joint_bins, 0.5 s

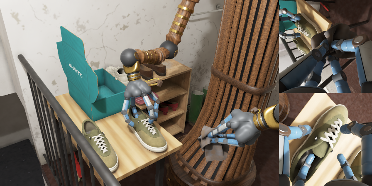R joints 14 18 -39 96 36 -94 34, 612 59 90, 1 46 -89, 100 -2 0, 102, tips 0 -60 179, 61 0 179, 0 62 179, -61 0 179. L joints -55 -32 74 114 77 -86 -25, 477 346 140, 32 -67 -67, -84 12 -53, 18, tips 0 33 174, 14 16 184, 2 -4 181, -13 10 184. Torso joints 485. Base. Camera 1120 840 777, -45 -73 -51, -85 52 1

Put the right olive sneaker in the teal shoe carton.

128 126 128 121 126 135 123 109 128 135 128 128 128 128 128 123 128 134 128 128 128 128 128 128 128 128 128 4 128 128 128 128 128 128 128 128 128 128 128 128 128 128 128 128
